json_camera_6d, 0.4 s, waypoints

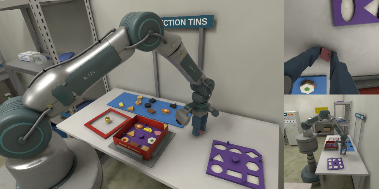R 264 185 847, 3 91 42, -76 29 -58, 36. Base. Camera 611, -11 -87 -48
{"arm": {"position": [0.264, 0.185, 0.847], "rotation": [0.650, 0.301, -0.697, -0.759, 0.293, -0.581], "gripper": 0.036}, "base": [0.000, 0.000, 0.000]}

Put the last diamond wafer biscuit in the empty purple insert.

{"arm": {"position": [0.264, 0.185, 0.847], "rotation": [0.650, 0.302, -0.697, -0.759, 0.293, -0.581], "gripper": 0.025}, "base": [0.000, 0.000, 0.000]}
